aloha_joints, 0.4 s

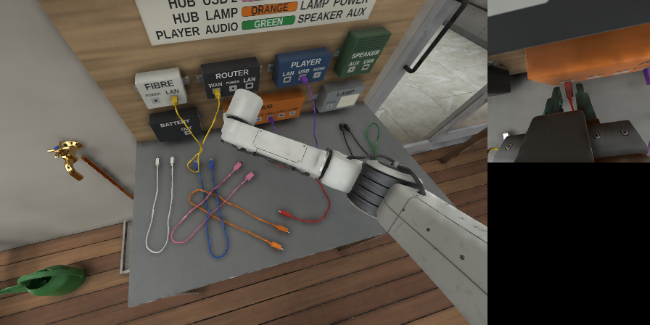R joints 30 51 -84 82 24 -69 55, 1000 84 77, 54 0 -84, 0 -100 0, 26. Torso joints 494. Base. Head -14 57. Camera 510 178 602, 53 -13 -84, -24 -97 0
[0.521, 0.890, -1.470, 1.425, 0.420, -1.200, 0.961, 0.27, 0.494, 0.000, 0.000, 0.000, -0.244, 0.995]

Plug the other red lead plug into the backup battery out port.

[0.650, 0.872, -1.511, 1.701, 0.407, -1.364, 0.972, 0.31, 0.493, 0.000, 0.000, 0.000, -0.244, 0.995]
